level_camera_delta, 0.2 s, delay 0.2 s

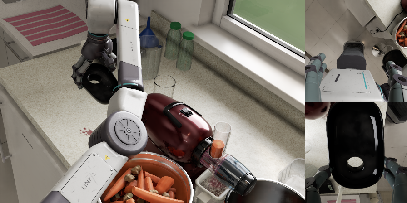R -114 703 991, -8 99 13, -80 2 -59, 93, tips 0 -55 145, 12 56 147, -12 54 147. L -370 473 621, 0 100 0, 99 0 -12, 126, tips 0 75 145, 12 -74 147, -12 -74 147. Camera 1824, 5 62 78, 100 -9 0

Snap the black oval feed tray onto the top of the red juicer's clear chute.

R553417444487512493485t500527499i500475500m500476499 L500500500
